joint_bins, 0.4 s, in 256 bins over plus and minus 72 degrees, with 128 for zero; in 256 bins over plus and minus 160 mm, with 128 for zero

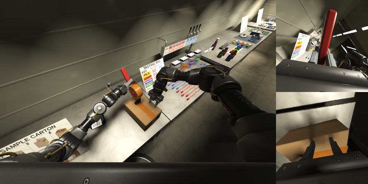R joints 81 15 -108 74 -65 8 17, 536 -118 143, -14 16 -98, -74 -67 0, 48. L joints 21 18 -34 94 -6 2 68, 636 61 310, 75 -64 17, -58 -51 64, 22. Torso joints 874. Base. Head 0 50. Camera 124 1 786, 64 0 -76, 0 -100 0

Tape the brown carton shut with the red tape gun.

128 128 128 128 128 128 128 110 138 128 138 98 116 145 154 1 128 128 128 128 128 128
